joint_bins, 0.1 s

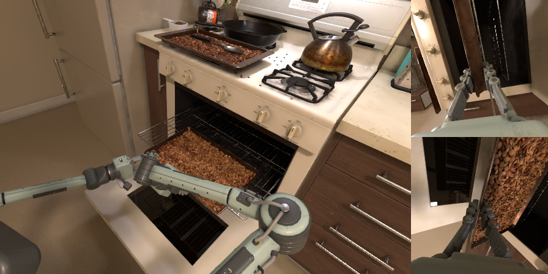R joints 114 56 -118 120 -116 89 20, 553 -320 589, 39 -41 -82, 58 -58 57, 8. L joints 70 14 -92 69 -120 -13 -77, 715 -199 581, 49 -87 -1, -1 1 -100, 18. Torso joints 29. Camera 78 -314 1220, 77 -9 -63, -5 -100 9

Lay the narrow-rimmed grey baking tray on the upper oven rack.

128 128 128 128 128 128 128 0 128 128 128 128 128 128 128 1 128
